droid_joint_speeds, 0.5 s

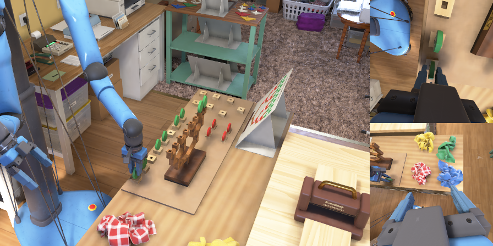R joints 55 0 130 39 -109 -50, 389 -428 344, 61 16 -78, 26 -97 0, 94. L joints -31 24 55 0 -79 121, 495 -34 68, 0 1 -100, 100 0 0, 24. Torso joints 842. Base. Camera 1135 -1088 1204, -30 75 -59, 92 39 3

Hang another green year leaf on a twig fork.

[0.00, 0.00, 0.00, 0.00, 0.00, 0.00, 0.00, 0.00, -0.02, 0.08, 0.00, -0.06, 0.00, 1.00, 0.000, 0.000, 0.000, 0.000]
